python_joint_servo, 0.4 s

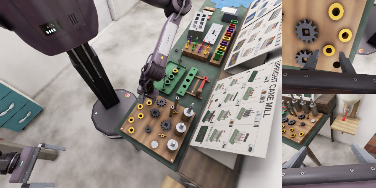R joints 54 87 -93 106 -9 23 55, 462 -284 213, 47 67 -57, 82 -57 0, 110. L joints 52 50 -95 102 -59 -30 75, 349 204 45, 1 0 -100, -86 -51 -1, 49. Torso joints 832. Base. Camera 680 18 766, -47 20 -86, 53 84 -9
right.servo_j([0.948, 1.511, -1.627, 1.849, -0.161, 0.405, 0.958])
right.gripper.move(0.110)
left.servo_j([0.914, 0.875, -1.658, 1.778, -1.026, -0.523, 1.305])
left.gripper.move(0.049)
torso.move(0.832)
base.move(0.000, 0.000, 0.000)

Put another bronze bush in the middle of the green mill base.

left.servo_j([0.896, 0.862, -1.664, 1.740, -0.998, -0.516, 1.276])
